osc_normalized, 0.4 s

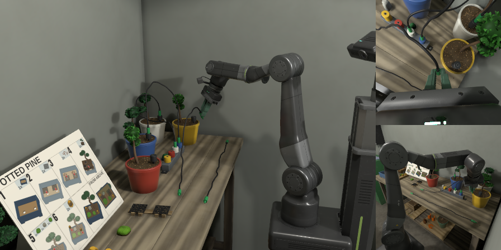R 521 -274 171, 41 7 -91, 59 -78 20, 11. Base. Camera 131 1424 692, 25 -92 -32, -97 -26 -1

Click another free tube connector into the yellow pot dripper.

[0.171, -0.258, 0.148, 0.420, -0.292, -0.283, 1.00, 0.000, 0.000, 0.000]
